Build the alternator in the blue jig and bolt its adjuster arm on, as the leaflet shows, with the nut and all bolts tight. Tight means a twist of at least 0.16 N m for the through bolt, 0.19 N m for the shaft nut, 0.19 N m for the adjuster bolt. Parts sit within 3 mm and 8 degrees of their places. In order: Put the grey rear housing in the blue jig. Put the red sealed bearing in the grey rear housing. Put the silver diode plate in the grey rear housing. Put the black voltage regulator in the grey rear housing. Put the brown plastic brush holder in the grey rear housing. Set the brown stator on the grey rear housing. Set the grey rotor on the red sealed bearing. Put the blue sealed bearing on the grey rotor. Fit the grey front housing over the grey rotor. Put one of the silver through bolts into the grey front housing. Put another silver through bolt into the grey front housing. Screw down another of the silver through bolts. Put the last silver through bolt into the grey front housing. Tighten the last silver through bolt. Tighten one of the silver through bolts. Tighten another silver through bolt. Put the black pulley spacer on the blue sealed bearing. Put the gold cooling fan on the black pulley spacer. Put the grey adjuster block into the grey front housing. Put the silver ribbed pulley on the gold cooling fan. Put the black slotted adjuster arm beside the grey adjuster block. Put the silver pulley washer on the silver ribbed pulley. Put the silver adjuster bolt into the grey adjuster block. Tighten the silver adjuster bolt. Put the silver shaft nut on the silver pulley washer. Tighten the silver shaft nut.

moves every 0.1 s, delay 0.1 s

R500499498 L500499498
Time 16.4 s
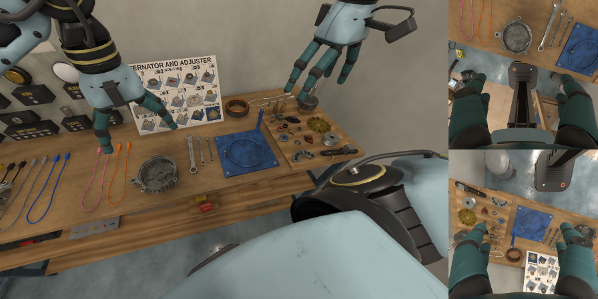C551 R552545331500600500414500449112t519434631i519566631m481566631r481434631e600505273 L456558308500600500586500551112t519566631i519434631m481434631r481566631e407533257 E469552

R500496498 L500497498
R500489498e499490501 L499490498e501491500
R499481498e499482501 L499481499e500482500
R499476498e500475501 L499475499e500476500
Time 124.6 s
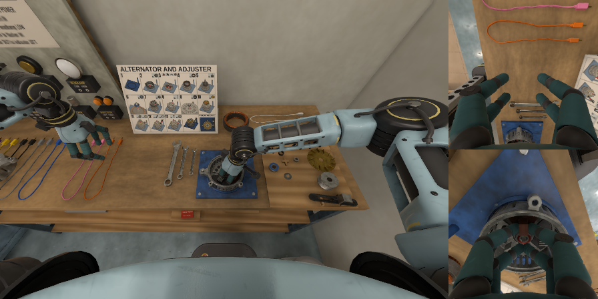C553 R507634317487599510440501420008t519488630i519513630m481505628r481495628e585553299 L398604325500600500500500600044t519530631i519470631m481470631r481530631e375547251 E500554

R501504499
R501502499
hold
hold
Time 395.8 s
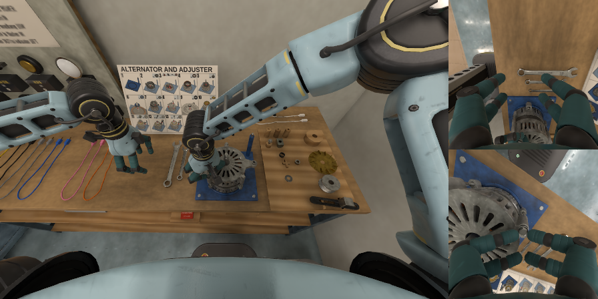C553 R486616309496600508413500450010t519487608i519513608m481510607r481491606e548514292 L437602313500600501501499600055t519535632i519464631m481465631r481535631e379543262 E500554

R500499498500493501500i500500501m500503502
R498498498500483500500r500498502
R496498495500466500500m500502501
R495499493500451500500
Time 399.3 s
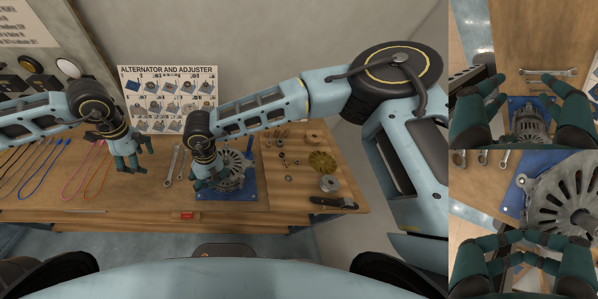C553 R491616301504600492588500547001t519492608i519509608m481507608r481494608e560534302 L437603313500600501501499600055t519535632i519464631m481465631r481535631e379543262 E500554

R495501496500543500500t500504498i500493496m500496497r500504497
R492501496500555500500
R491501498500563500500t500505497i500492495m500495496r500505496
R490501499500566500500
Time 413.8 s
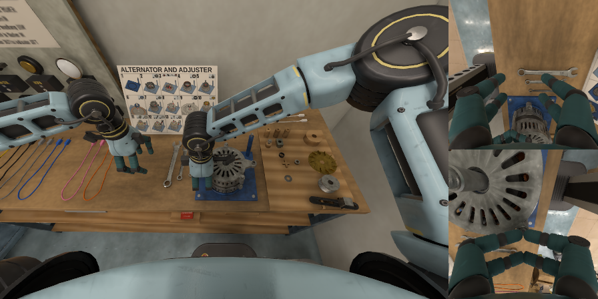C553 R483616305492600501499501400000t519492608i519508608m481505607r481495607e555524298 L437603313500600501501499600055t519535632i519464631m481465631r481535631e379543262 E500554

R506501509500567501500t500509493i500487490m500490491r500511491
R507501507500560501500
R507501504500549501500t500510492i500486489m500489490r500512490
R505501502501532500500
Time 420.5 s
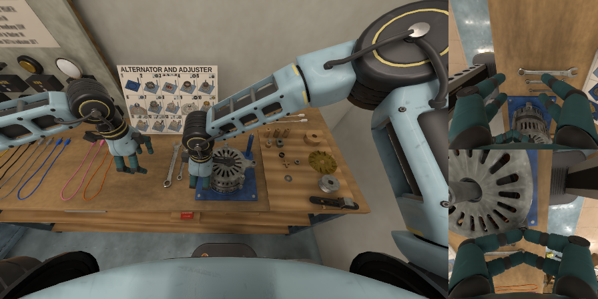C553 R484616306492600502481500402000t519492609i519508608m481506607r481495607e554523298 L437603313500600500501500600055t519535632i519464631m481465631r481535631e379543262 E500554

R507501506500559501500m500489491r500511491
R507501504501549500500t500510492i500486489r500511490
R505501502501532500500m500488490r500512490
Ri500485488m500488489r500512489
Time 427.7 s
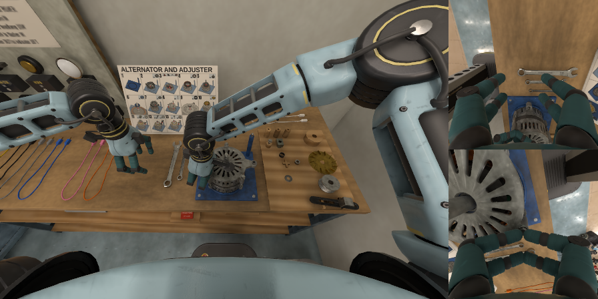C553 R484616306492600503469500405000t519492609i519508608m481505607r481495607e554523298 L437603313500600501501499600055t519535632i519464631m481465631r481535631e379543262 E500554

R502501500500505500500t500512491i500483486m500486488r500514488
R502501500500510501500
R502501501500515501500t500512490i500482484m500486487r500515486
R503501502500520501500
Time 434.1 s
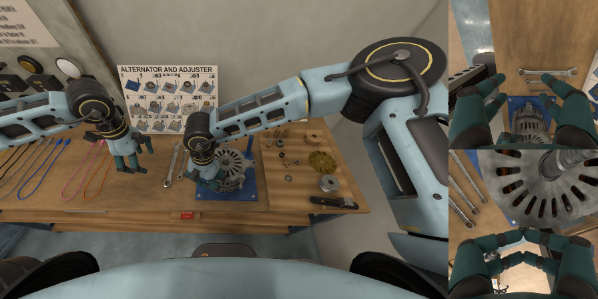C553 R486616300496600493590500457001t519492608i519509608m481506608r481493608e559532301 L437603313500600501501499600055t519535632i519464631m481465631r481535631e379543262 E500554

R499501500500509500500t500504498i500494497r500505497
R499501500500515500500i500493496m500495496
R498501501500520500500t500505497i500493495m500494496r500506496
R498501501500523501500e498496499
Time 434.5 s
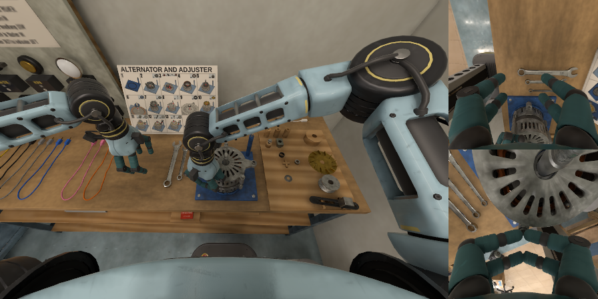C553 R486616301496600493586500449001t519492608i519509608m481506608r481494607e559532301 L437603313500600501501499600055t519535632i519464631m481465631r481535631e379543262 E500554

R498501501500524501500i500492494m500493495r500507495
R498501501500521501500t500506496i500491494
R499501501500517500500i500490494m500492494r500508495
R500501500499511500500
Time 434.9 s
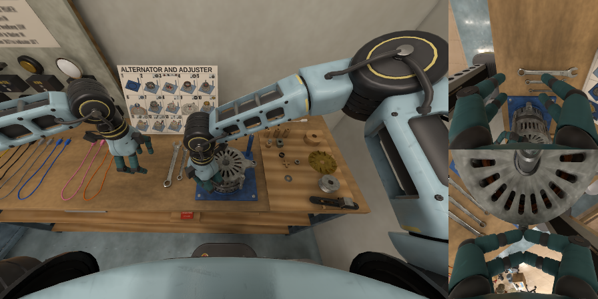C553 R485616301493600495570501429001t519492608i519509608m481505608r481494607e559531301 L437603313500600501501499600055t519535632i519464631m481465631r481535631e379543262 E500554

Rt500507495i500489492m500491493r500509493
hold
Rt500508494i500488491m500490492r500510492
hold
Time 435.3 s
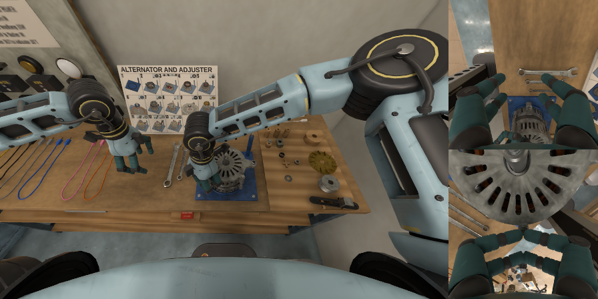C553 R485616302493600495564500423000t519492608i519508608m481505608r481495607e558530301 L437603313500600501501499600055t519535632i519464631m481465631r481535631e379543262 E500554

Rt500509494i500487490m500489491r500511491
R501501499500502500500
R500501500500505500500t500509493i500486489m500488490r500511490
R500501500500509500500
R500501501500514501500t500510492i500485488m500487489r500512489
R499501501500518501500
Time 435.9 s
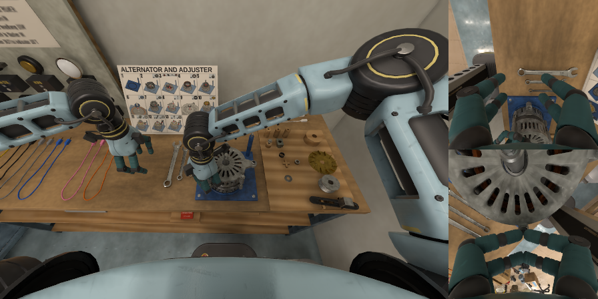C553 R484616302493600495560500420000t519492608i519508608m481505607r481495607e558530301 L437603313500600501501499600055t519535632i519464631m481465631r481535631e379543262 E500554

R499501502500521500500t500511491i500484486m500486487r500513488
R499501502500519500500
R500501501500516500500i500483485r500514487
R500501501500511501500t500512490m500485486
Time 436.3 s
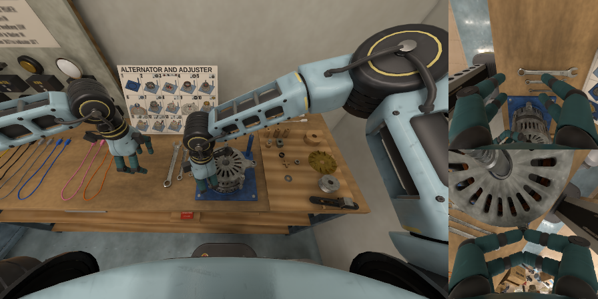C553 R484616303492600497542500409000t519492608i519508608m481505607r481495607e557529300 L437603313500600501501499600055t519535632i519464631m481465631r481535631e379543262 E500554

Ri500482484r500515486
hold
R501501499t500513489i500481483m500484484r500516485
R501501499500501500500
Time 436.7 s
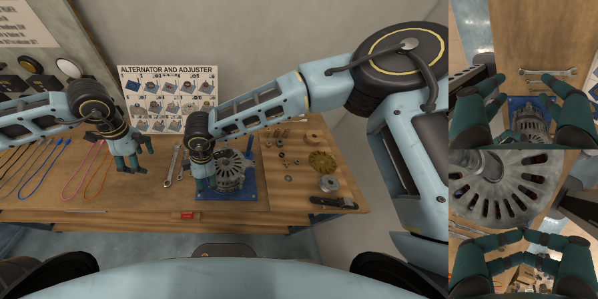C553 R484616303491600497534500406000t519492608i519508608m481505607r481495607e557528300 L437603313500600501501499600055t519535632i519464631m481465631r481535631e379543263 E500554

Rt500513488i500481482m500483483r500516484
hold
Rt500514488i500480481m500483482r500517483
R501501499500503500500
R501501500500506500500t500514487i500479480m500482481r500518482
R500501501500512501500e497495498
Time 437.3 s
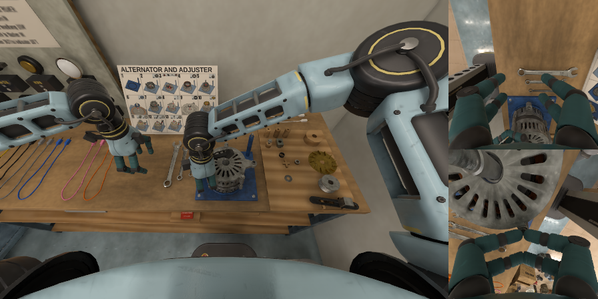C553 R484616303492600497532500405000t519492608i519508608m481504607r481495607e557528300 L437603313500600501501499600055t519535632i519464631m481465631r481535631e379543262 E500554

R500501502500517501500
R500501502500520501500
R500501502500520500500
R501501502500517500500
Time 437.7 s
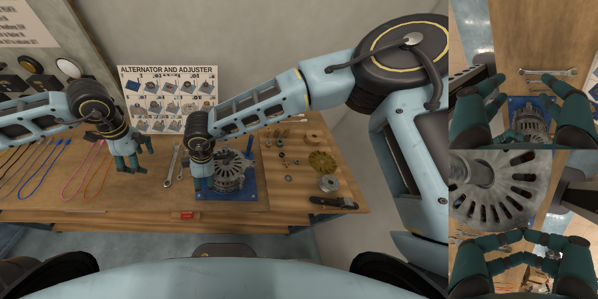C553 R484616304491600499517500401000t519492608i519508608m481504607r481495607e556526299 L437603313500600501501499600055t519535632i519464631m481465631r481535631e379543263 E500554

R501501501500514500500
hold
hold
hold
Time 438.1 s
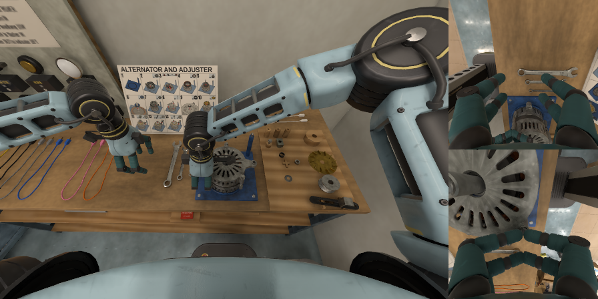C553 R484616305491600500500500400000t519492608i519508608m481504607r481495607e556525299 L437603313500600501501499600055t519535632i519464631m481465631r481535631e379543262 E500554

hold
R501501500500504500500
R501501500500507500500
R501501501500512501500
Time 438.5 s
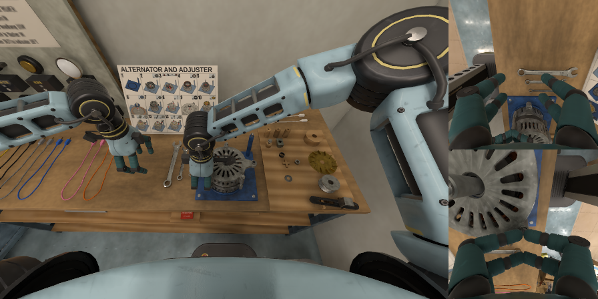C553 R484616305491600500498500400000t519492608i519508608m481504607r481495607e555525299 L437603313500600501501499600055t519535632i519464631m481465631r481535631e379543262 E500554

R501501502500517501500
R501501502500520501500
R502501502501520500500
R502501502501518500500
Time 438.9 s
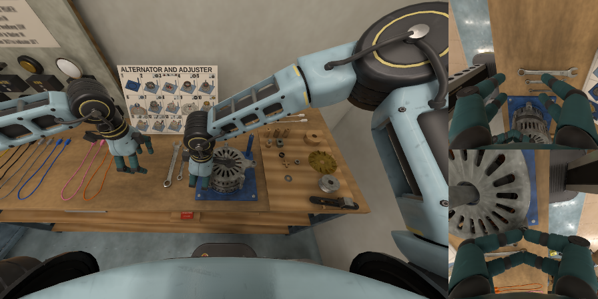C553 R484616306491600501482500402000t519492608i519508608m481504607r481495607e555524298 L437603313500600501501499600055t519535632i519464631m481465631r481535631e379543262 E500554

R502501501500514500500
hold
hold
hold
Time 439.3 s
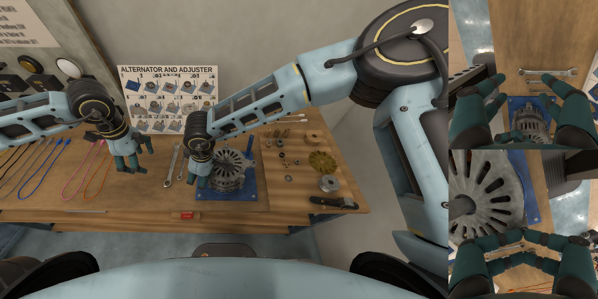C553 R484616307492600503466500406000t519492608i519508608m481504607r481495607e554522298 L437603313500600501501499600055t519535632i519464631m481465631r481535631e379543262 E500554

R501501499
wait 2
R501501499501503501500
R501501500501507501500
R502501501501512500500
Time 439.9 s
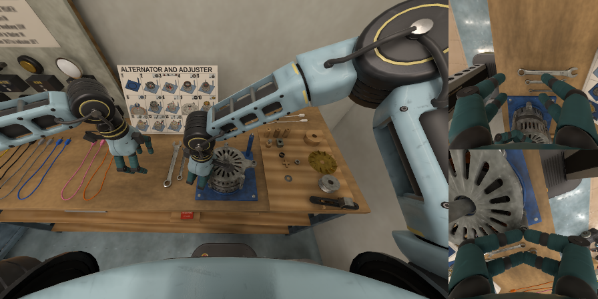C553 R484616307492600503464500407000t519492608i519508608m481504607r481495607e554522298 L437603313500600501501499600055t519535632i519464631m481465631r481535631e379543262 E500554

R502501501500517500500
R503501502500520500500
R503501502500521501500
R503501501500518500500
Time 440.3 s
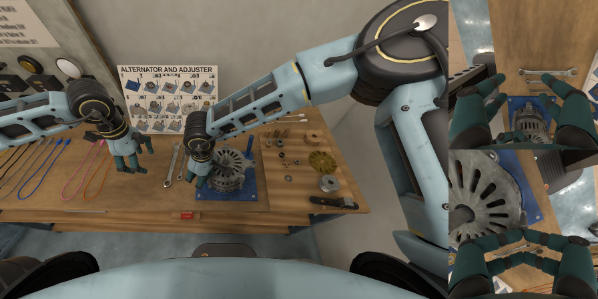C553 R484616307493600505450500414000t519492608i519508608m481504607r481495607e553521297 L437603313500600501501499600055t519535632i519464631m481465631r481535631e379543262 E500554

R502501501500514500500
R502501500
hold
hold
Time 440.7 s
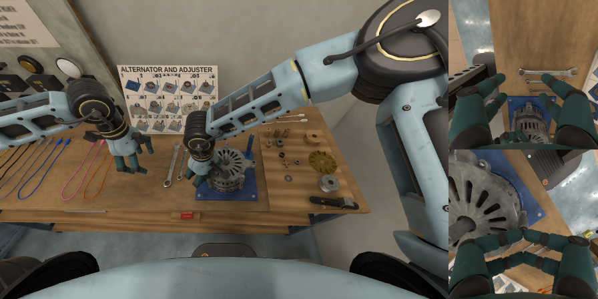C553 R485616308494600505436500423000t519492608i519508608m481504607r481495607e552520296 L437603313500600501501499600055t519535632i519464631m481465631r481535631e379543262 E500554

hold
hold
R501501499501503501500
R502501500501507501500
R502501500500512500500
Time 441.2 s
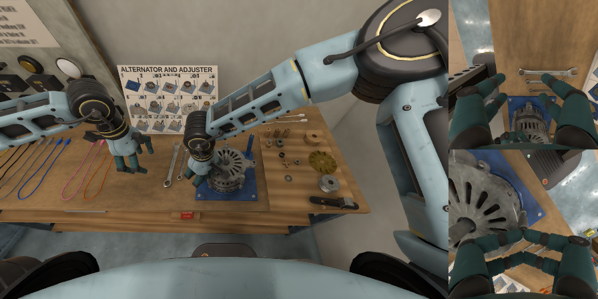C553 R485616308493600506434500425000t519492608i519508608m481504607r481495607e552520296 L437603313500600501501499600055t519535632i519464631m481465631r481535631e379543262 E500554

R503501501500517500500
R503501501500520500500
R504501501501520500500
R503501501500518500500
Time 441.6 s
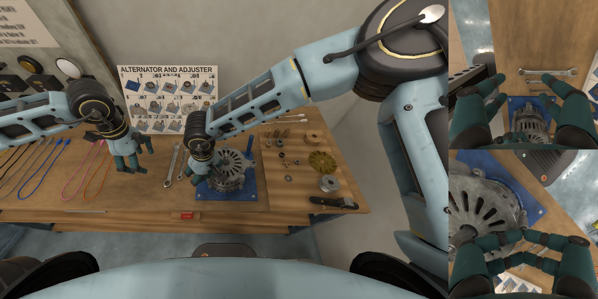C553 R485616309494600507423500436000t519492608i519508608m481504607r481495607e551518295 L437603313500600501501499600055t519535632i519464631m481465631r481535631e379543262 E500554

R503501500500514500500
hold
hold
hold
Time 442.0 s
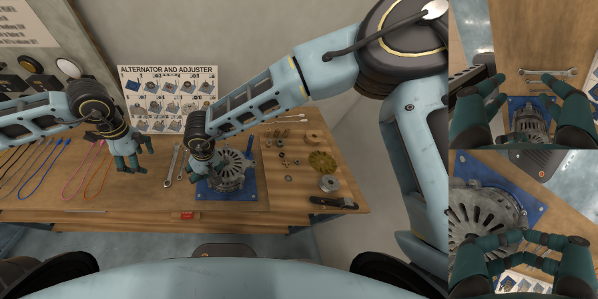C553 R486616309496600507414500450000t519492608i519508608m481504607r481495607e550517295 L437603313500600501501499600055t519535632i519464631m481465631r481535631e379543262 E500554

hold
Rt500511490i500483486m500486486r500514487
Rt500504497i500494496m500495496r500505496
Rt500499500i500501500m500501500r500499500
Rt500497500i500503500m500503500r500497500
Rt500495500i500505500m500504500r500496500
hold
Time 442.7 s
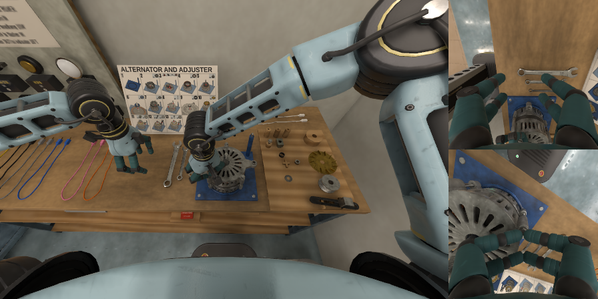C553 R486616309496600507413500451001t519491608i519509608m481507608r481493608e550517294 L437603313500600501501499600055t519535632i519464631m481465631r481535631e379543262 E500554

Rt500498500
Rm500504500r500496500
R501499499501499500500t500500501m500504501r500496501
R499499498500490500500i500500501
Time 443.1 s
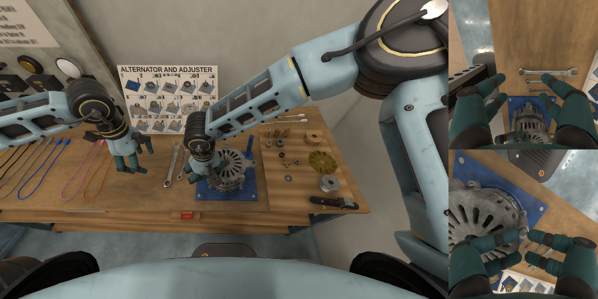C553 R486617309496600508413500451010t519487608i519513608m481511608r481489608e550517294 L437603313500600501501499600055t519535632i519464631m481465631r481535631e379543262 E500554

R497498497500477500500t500499501r500498501
R495498495500458500500r500499501
R494499493500442501500
R495499490500432500500
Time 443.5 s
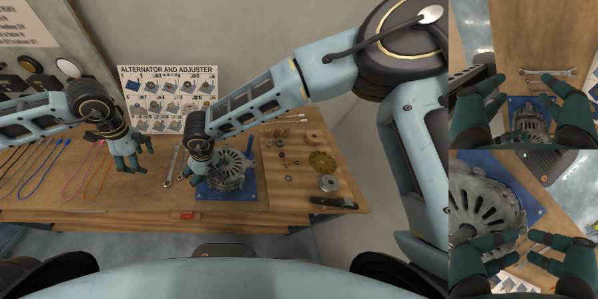C553 R485616308494600506432500427010t519486609i519513609m481513609r481487609e551519295 L437603313500600501501499600055t519535632i519464631m481465631r481535631e379543262 E500554

R497500488500428500500
R499500487501426500500
R502500486500425500500
R505500487500425501500
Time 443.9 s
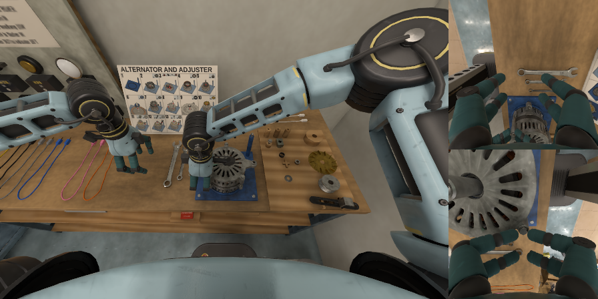C553 R483616304492600500507500400011t519486609i519513609m481513609r481487609e555525299 L437603313500600501501499600055t519535632i519464631m481465631r481535631e379543262 E500554

R507500488500427501500
R508501491500438501500
R507501494500453500500
R505500496500471500500
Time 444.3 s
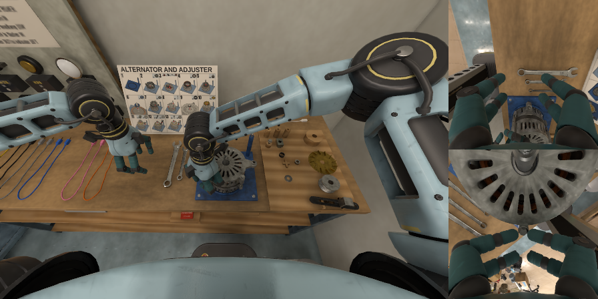C553 R485616301494600494575500434011t519486609i519513609m481513609r481487609e559531301 L437603313500600501501499600055t519535632i519464631m481465631r481535631e379543262 E500554

hold
hold
R501500499
hold
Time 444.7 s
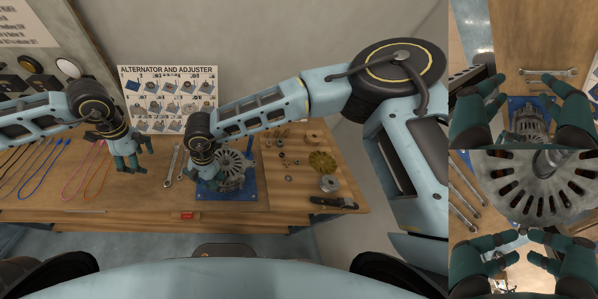C553 R486616301495600493586500449011t519486609i519513609m481513609r481487609e560533301 L437603313500600501501499600055t519535632i519464631m481465631r481535631e379543262 E500554

hold
R501500499500498500500t500505500i500495500m500495500r500505500
R501500499500497499500
Rt500505500i500495500r500505500e497497499
Rt500501499i500500499m500495500r500505500
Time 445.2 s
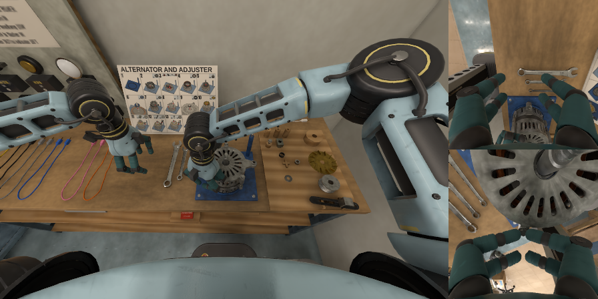C553 R486617301496600492587500451004t519490609i519510610m481509609r481490609e559533301 L437603313500600501501499600055t519535632i519464631m481465631r481535631e379543262 E500554

R501500499t500500499m500495500r500505500
Rt500503497i500495496m500497497r500503497
Rt500503498i500494497m500498497
Rt500503499r500502497
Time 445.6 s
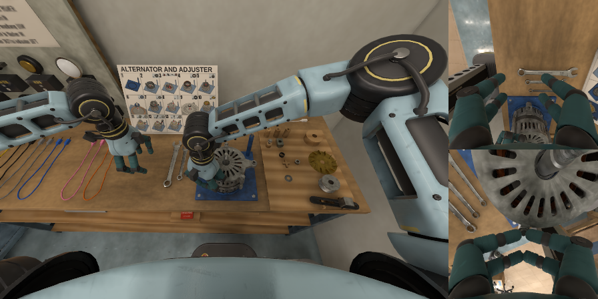C553 R486616301496600492587499451002t519491608i519510608m481506609r481493609e559532301 L437602313500600501501499600055t519535632i519464631m481465631r481535631e379543262 E500554

hold
hold
R500501499500504501500t500503499i500495498m500497498r500503498
R500501500500508501500i500495497r500504497
R499501500500513500500t500504498i500494496m500496497
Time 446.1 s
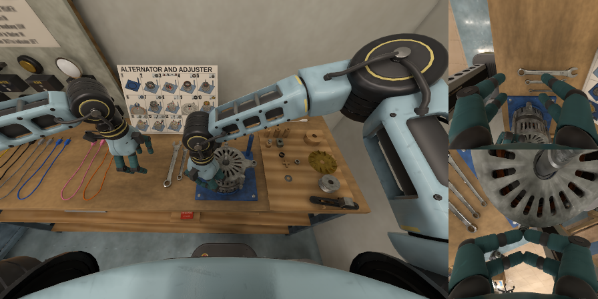C553 R486616301496600493586500449001t519492608i519509608m481506607r481494608e559532301 L437602313500600501501499600055t519535632i519464631m481465631r481535631e379543262 E500554

R499501501500517500500
R499501501500517500500i500493495m500495496r500505496
R499501501500515500500t500505497i500492495m500494496r500506496
R500501500500510500500
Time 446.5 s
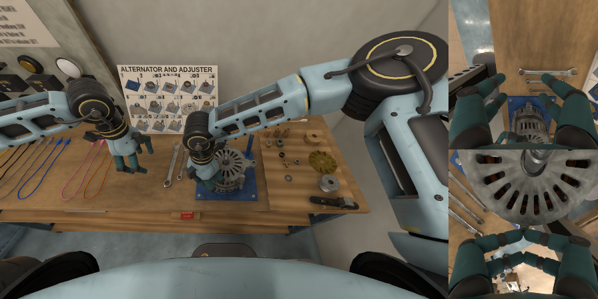C553 R485616301495600494576500435001t519492608i519509608m481506607r481494607e558531301 L437602313500600501501499600055t519535632i519464631m481465631r481535631e379543263 E500554

Rt500506496i500491494m500493496r500507495
hold
Ri500489493m500493495
Rt500507495i500489492m500492494r500508494
hold
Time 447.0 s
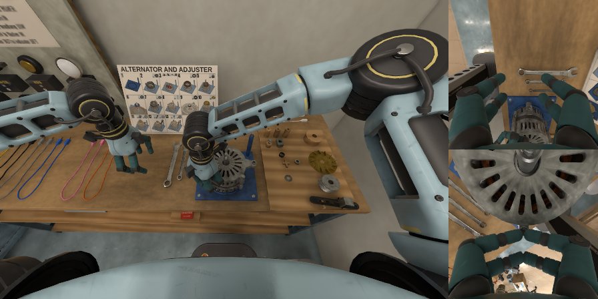C553 R485616301495600494572500430001t519492608i519509609m481505607r481494607e558530301 L437602313500600501501499600055t519535632i519464631m481465631r481535631e379543262 E500554

R501501499500501501500t500508494i500488491m500491493r500509493
R500501499500503501500
R500501500500507500500i500487490m500490492r500510492
R500501500500511500500
R500501500500512500500t500509493i500486489m500490491r500511491
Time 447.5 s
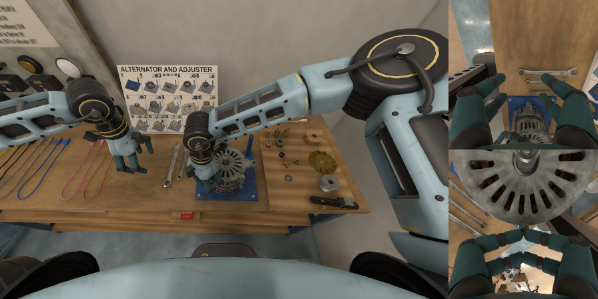C553 R485616302494600495570500428001t519492608i519509609m481505607r481494607e558530301 L437602313500600501501499600055t519535632i519464631m481465631r481535631e379543262 E500554

R500501500500510500500
R500501500500507500500t500510492i500484488m500488490r500512490
hold
Ri500484487m500488489r500513489
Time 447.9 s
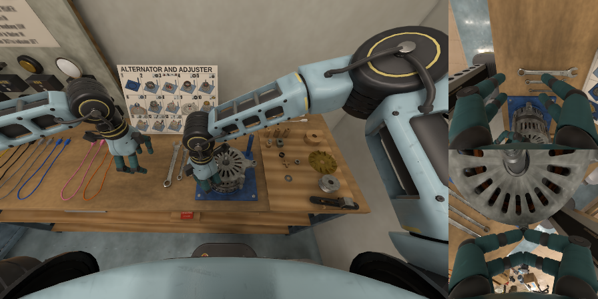C553 R485616302494600495562500421001t519492608i519509609m481505607r481495607e558529300 L437602313500600501501499600055t519535632i519464631m481465631r481535631e379543262 E500554

Rt500511491i500483486m500487489r500513488
hold
Rt500512490i500482484m500486487r500514487
hold
R500501499500503501500r500515486
R500501499500505501500t500513489i500481483m500485486
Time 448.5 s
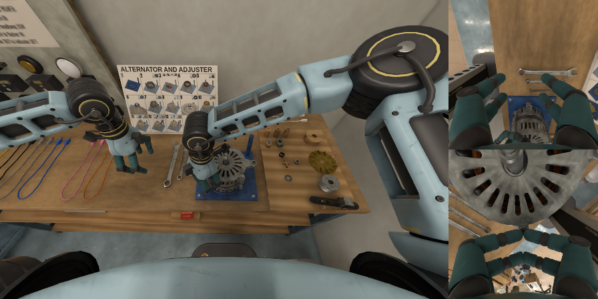C553 R484616302494600495560500420001t519492608i519509609m481504607r481495607e558529300 L437602313500600501501499600055t519535632i519464631m481465631r481535631e379543262 E500554

R500501500500509500500i500481482m500485485r500516485
R500501500499511500500
R500501500499511500500t500514488i500480481m500484484r500516484
R500501500500509501500
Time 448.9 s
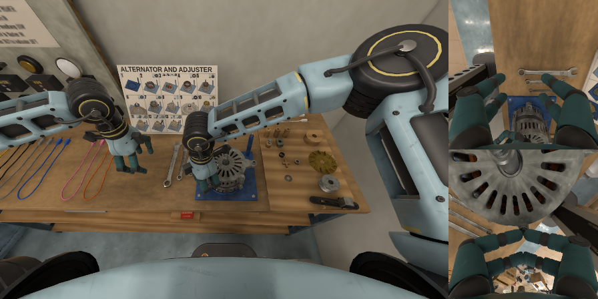C553 R484616302493600496554500416001t519492608i519509609m481504607r481495607e557529300 L437602313500600501501499600055t519535632i519464631m481465631r481535631e379543262 E500554

R500501500500506501500t500514487i500479480m500483483r500517483
hold
R501501499500502500500
hold
